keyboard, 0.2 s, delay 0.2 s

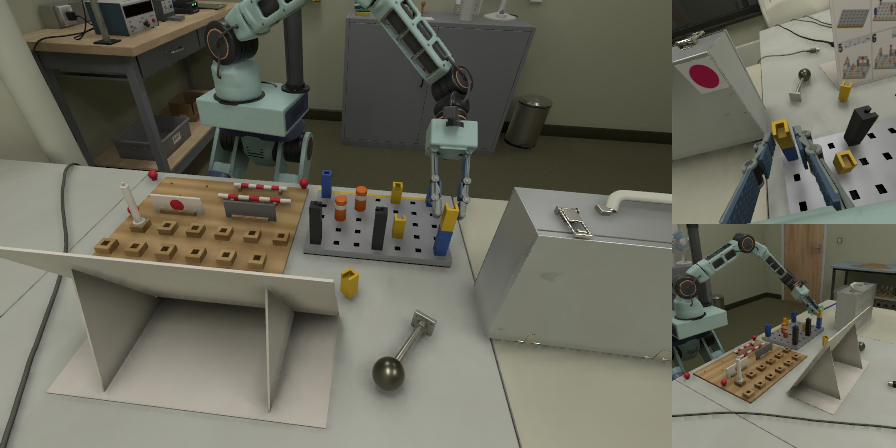R 240 406 563, -8 61 -79, -99 1 11, 34. Base. Camera 533, 2 63 78, 100 -3 0

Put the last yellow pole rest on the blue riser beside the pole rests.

> a22 r14 s15 i4 q4
